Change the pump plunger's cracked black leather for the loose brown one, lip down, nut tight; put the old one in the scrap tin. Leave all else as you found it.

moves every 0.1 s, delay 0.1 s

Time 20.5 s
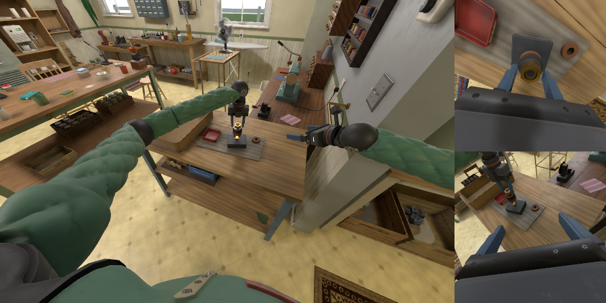C545 R578600381461550577589500545110e693573254 L517633437499600500596501471051e412590368

L499498499500558499500
L499498499500559500500
L499498499500557500500
L498498499500557500500
L498498499500559500500
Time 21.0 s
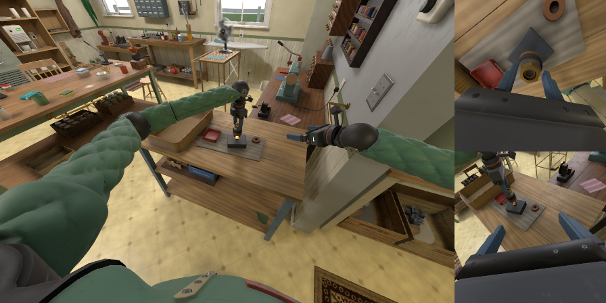C545 R578600381461550577589500545110e693573254 L517633437500600500525500403051e410583369

L499499499500559500500
L499498499500559500500
L499498499499559499500e507496503
L499498499499559500500
L499498499500558500500
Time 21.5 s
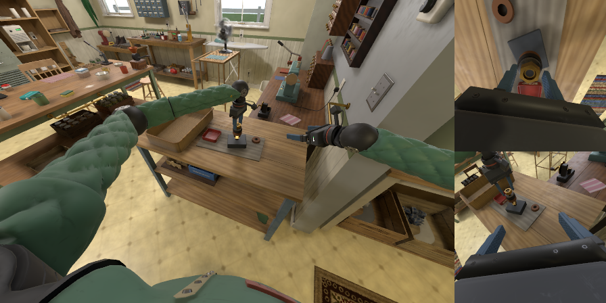C545 R578600381461550577589500545110e693573254 L517633437500600500429500430051e409579370

L500497499500554500500
L499499499500541500500
L499499499500527499500
L499499499500517499500
L499498499500510500500
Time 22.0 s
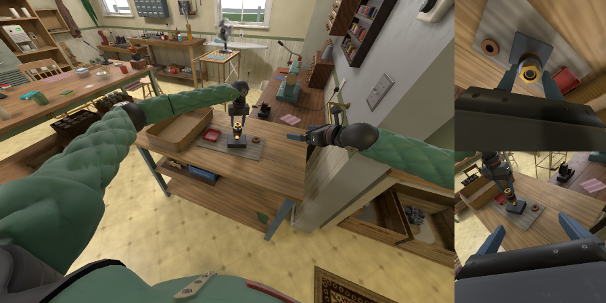C545 R578600381461550577589500545110e693573254 L517633437500600500400500496051e409576370

L499498499
L499498499500501500500
L499499499500500500460
L499499499500500500460
L499498499500500500460
